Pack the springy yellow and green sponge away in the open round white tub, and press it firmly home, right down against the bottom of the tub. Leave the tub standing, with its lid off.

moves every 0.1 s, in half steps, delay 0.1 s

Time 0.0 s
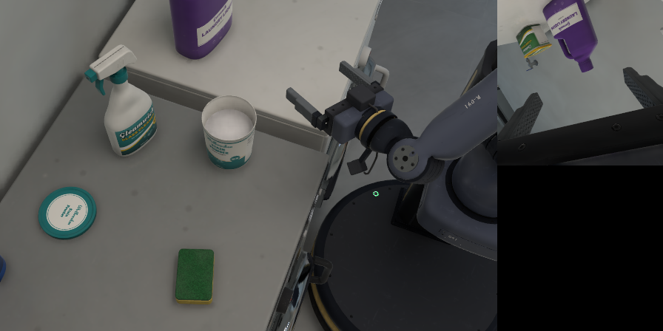C560 R530700410441518579419491442110e614623385

hold
R496500493499498498500
R488504483498498494500
R475508464496494487500
R459514442491488480500
R446520421488482470500
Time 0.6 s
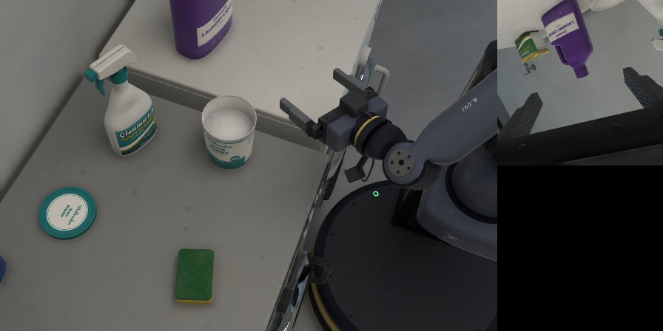C560 R525701402440526575421496438110e612623384

R437524407485476463500
R435528400484470459500
R436532397482466458500
R439534398482462458500
R439536398480460460500
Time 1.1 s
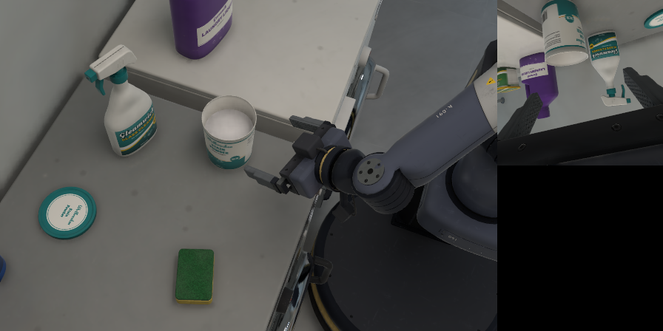C560 R508710375439560552443512419110e604625379

R436542397479458463500
R439546400480456465500
R441552406481456468500
R442560410480458473500
R449568424482464477500
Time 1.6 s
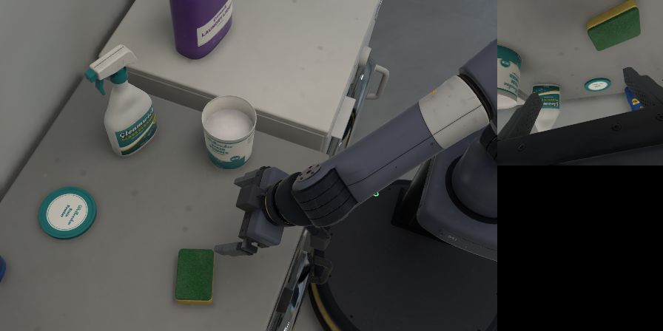C560 R491724348449585515483508402110e587631372

R461570446484470482500
R472560467488480489500
R485542488494490496500
R495522497
hold
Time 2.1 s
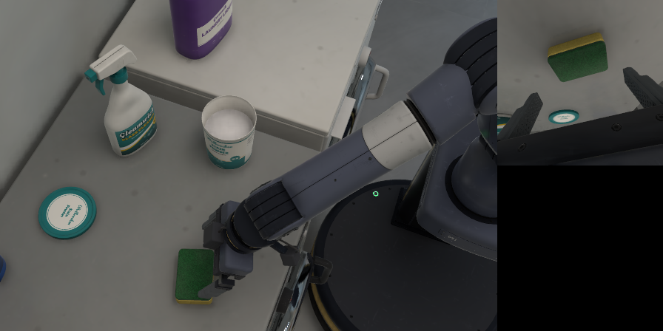C560 R485738340456590501499500400110e576638369

hold
hold
R501500502
hold
R503500503
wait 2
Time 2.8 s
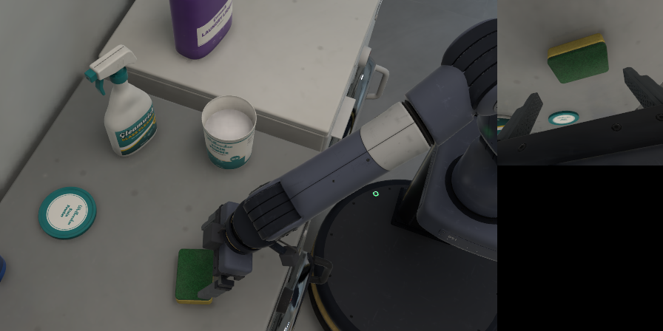C560 R485738340456590500499500400110e576638369

R500500500
R498510501
R497526499
R493544498
R491558499
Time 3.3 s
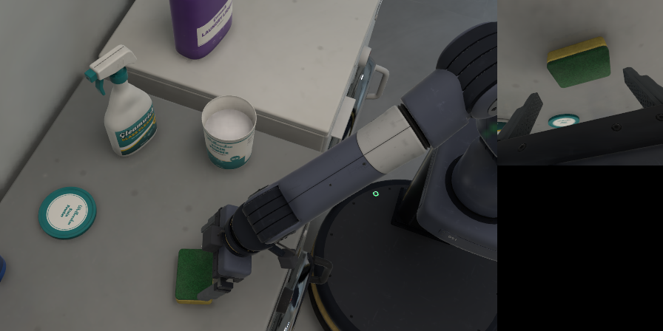C560 R484744340456590501499500400110e573640367

R489560499
R491550499
R494538500
R496526501
R498510501
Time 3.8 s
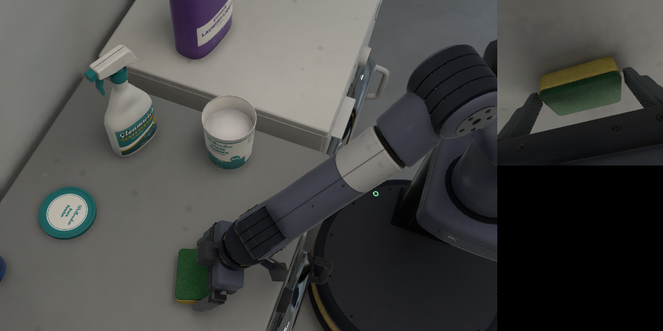C560 R481757339456590501499500400110e566647365

R500502500500502500500
hold
R501498502500500500472
R501498502
R501500502
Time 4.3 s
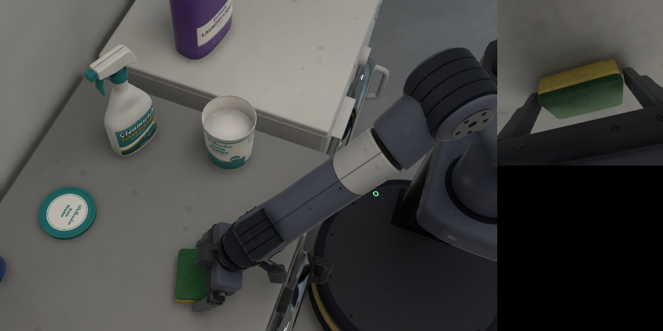C560 R481757340456590501498500400100e565647365

hold
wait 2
R502500499
hold
hold
R501486502497502499500
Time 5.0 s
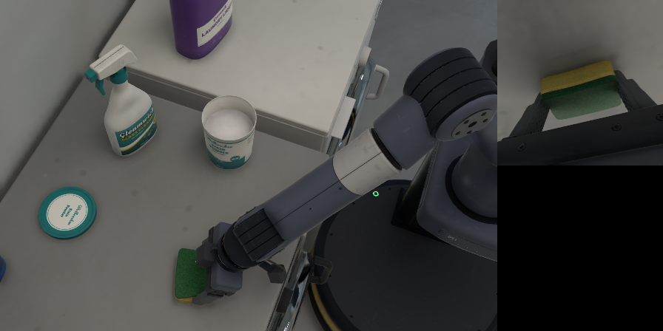C560 R481757340456590501498500400083e565647365

R503468503493508498500
R504446507483520493500
R507428515473530488500
R508420525465538484500
R511422534460544482500
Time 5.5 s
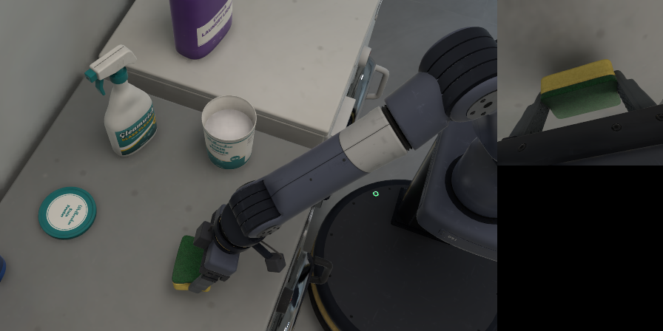C560 R482742343463593492476482405083e571640371

R514430542459546480500
R514438548459546480500
R513446551460546482500
R514454554460546482500
R513458559459546480500
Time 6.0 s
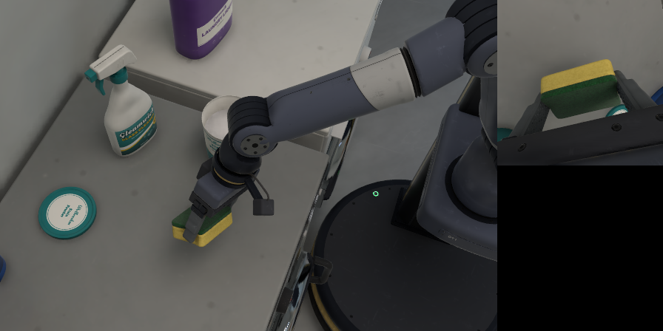C560 R485726355471591470434459437083e579634383

R511464559459546480500
R511470559460544482500
R512472561460544482500
R513476565460546482500
R512480568462546481500
